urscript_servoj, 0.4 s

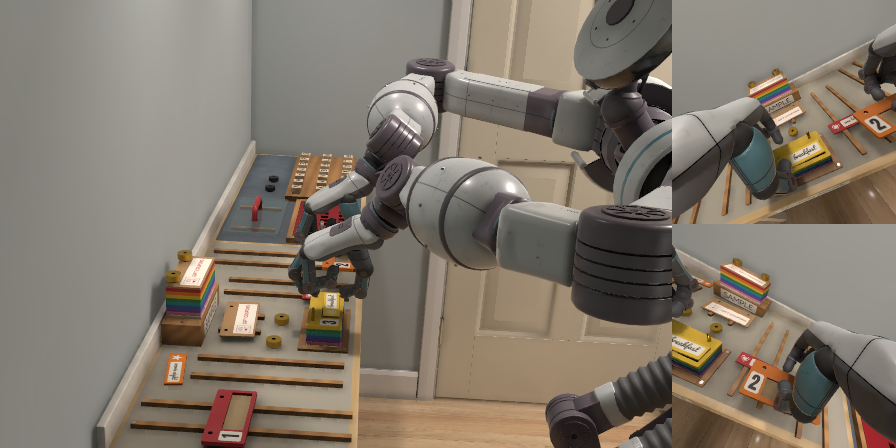R joints 129 41 -95 124 54 -78 92, 684 -13 56, -1 13 -99, 100 -1 -1, 7, tips 24 37 134, 27 74 136, 9 55 82. L joints -38 115 72 131 58 -63 79, 669 198 69, 2 -15 -99, -100 -2 -1, 17, tips 25 -31 133, 25 -84 136, 9 -54 84. Torso joints 279. Base. Camera 617 1489 681, 3 -94 -35, -100 -5 4
servoj([2.2558, 0.7102, -1.6567, 2.1722, 0.9357, -1.3530, 1.6083]) # right
rq_move(241) # right
set_thumb([0.024, 0.037, 0.134]) # right
set_index([0.027, 0.074, 0.136]) # right
set_middle([0.009, 0.055, 0.082]) # right
servoj([-0.6703, 2.0119, 1.2591, 2.2777, 1.0051, -1.1011, 1.3874]) # left
rq_move(218) # left
set_thumb([0.025, -0.031, 0.133]) # left
set_index([0.025, -0.084, 0.136]) # left
set_middle([0.009, -0.054, 0.084]) # left
set_torso([0.279])
set_base([0.000, 0.000, 0.0000])

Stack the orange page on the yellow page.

servoj([2.2698, 0.6188, -1.6363, 2.1128, 0.9655, -1.3743, 1.6164]) # right
rq_move(255) # right
set_thumb([0.025, 0.045, 0.131]) # right
set_index([0.028, 0.067, 0.132]) # right
set_middle([0.009, 0.056, 0.078]) # right
servoj([-0.6510, 1.9393, 1.2500, 2.2471, 1.0679, -1.0701, 1.2521]) # left
rq_move(219) # left
set_thumb([0.024, -0.032, 0.133]) # left
set_index([0.025, -0.085, 0.136]) # left
set_middle([0.009, -0.055, 0.092]) # left
set_torso([0.281])
set_base([0.000, 0.000, -0.0002])
